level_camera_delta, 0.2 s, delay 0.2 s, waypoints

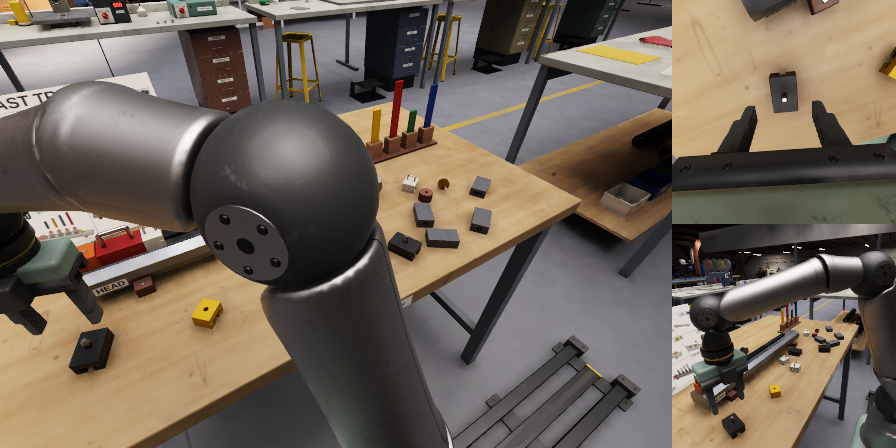R -368 389 253, 0 100 0, 97 0 24, 60. Base. Head -30 41. Camera 1330, 0 66 76, 100 0 0

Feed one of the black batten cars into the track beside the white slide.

R500505497500499500500 B500500500
